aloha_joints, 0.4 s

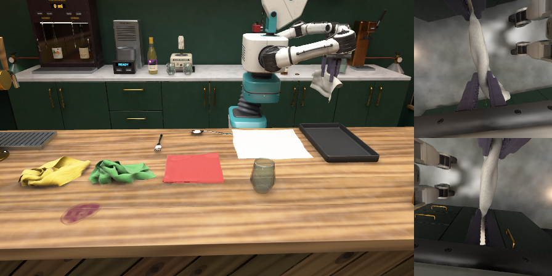R joints 108 19 -90 94 107 -95 -15, 428 -40 1086, 0 0 -100, 100 1 0, 8. L joints 108 28 -91 99 108 -95 -18, 428 91 1088, 0 -1 -100, -100 1 0, 19. Torso joints 399. Base. Camera -238 -1700 1463, -1 91 -40, 100 2 1
[1.894, 0.492, -1.582, 1.736, 1.880, -1.657, -0.320, 0.15, 1.879, 0.335, -1.566, 1.644, 1.869, -1.655, -0.259, 0.07, 0.399, 0.000, 0.000, 0.000]

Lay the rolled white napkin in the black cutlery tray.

[1.894, 0.493, -1.583, 1.735, 1.879, -1.660, -0.318, 0.11, 1.880, 0.336, -1.568, 1.645, 1.869, -1.659, -0.250, 0.05, 0.399, 0.005, 0.000, -0.050]
